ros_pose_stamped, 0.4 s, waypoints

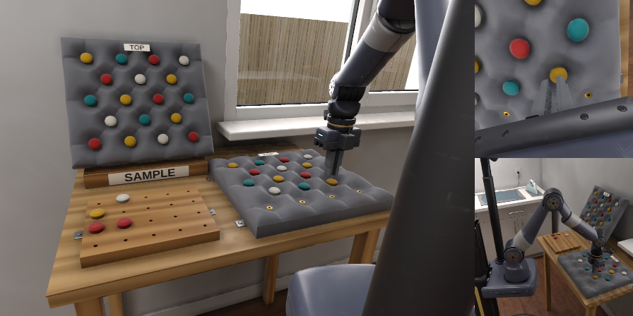R 521 -3 47, 0 0 -100, 37 -93 0, 11. Base. Camera -195 273 359, 93 -2 -37, -1 -100 5
pose: {position: {x: 0.5207, y: -0.0029, z: 0.0471}, orientation: {x: -0.982, y: -0.187, z: -0.001, w: 0.002}}
gripper: {position: 0.0110}
base: {forward: 0.0000, left: 0.0000, turn_left: 0.000}

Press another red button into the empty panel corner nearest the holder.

pose: {position: {x: 0.4609, y: 0.1365, z: 0.0569}, orientation: {x: -0.982, y: -0.187, z: -0.001, w: 0.002}}
gripper: {position: 0.0410}
base: {forward: 0.0000, left: -0.0001, turn_left: 0.000}
